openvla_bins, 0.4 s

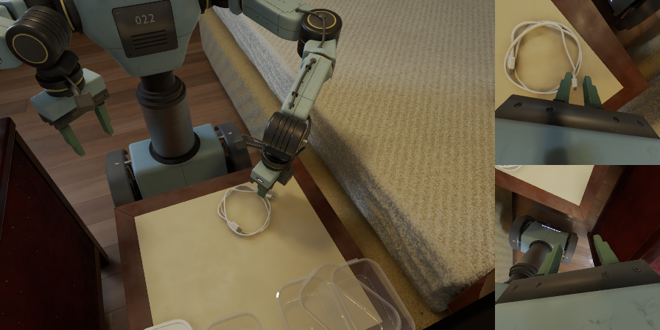R -304 -53 648, 3 67 75, -56 63 -54, 60. L 45 57 805, -13 56 81, 59 -61 52, 23. Camera 672, -2 -66 -75

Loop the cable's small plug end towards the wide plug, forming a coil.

128 128 128 128 128 128 138 129 109 109 124 131 126 76
